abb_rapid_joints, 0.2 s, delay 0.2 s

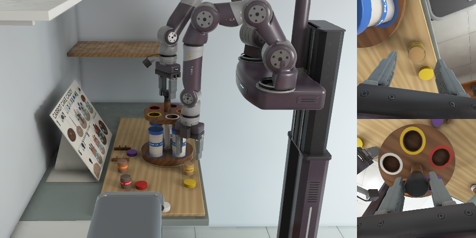R joints -27 23 30 89 0 38 168, 424 -6 276, 1 0 -100, 63 -78 0, 47. L joints -9 31 54 93 -11 1 80, 345 145 97, 1 0 -100, -86 50 0, 70. Torso joints 888. Base. Camera 436 1548 798, -3 -93 -37, -100 3 1
T_ROB_R: MoveAbsJ [-26.9,22.7,30.0,88.9,0.0,37.9,167.9], vmax, fine, tool0;
T_ROB_R: g_MoveTo 46.6;
T_ROB_L: MoveAbsJ [-9.0,31.1,54.1,93.2,-11.5,1.2,80.1], vmax, fine, tool0;
T_ROB_L: g_MoveTo 70.4;
Set_torso [888.0];
Set_base [0.0,0.0,0.0];

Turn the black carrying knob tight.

T_ROB_R: MoveAbsJ [-26.7,23.0,30.0,88.7,0.1,38.0,165.8], vmax, fine, tool0;
T_ROB_R: g_MoveTo 54.2;
T_ROB_L: MoveAbsJ [-9.0,31.2,54.0,93.2,-11.4,1.2,80.1], vmax, fine, tool0;
Set_base [-0.1,0.0,0.0];
